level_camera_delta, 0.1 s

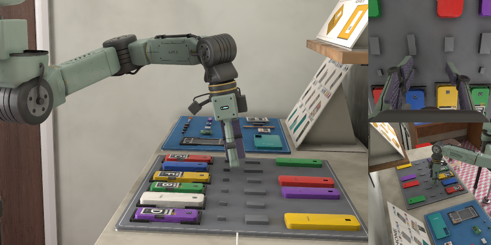R 118 314 1240, 18 98 -3, -13 0 -99, 63. Base. Camera 369, 0 19 98, 100 -1 0

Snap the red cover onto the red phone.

R548500480500502499500 B500500500
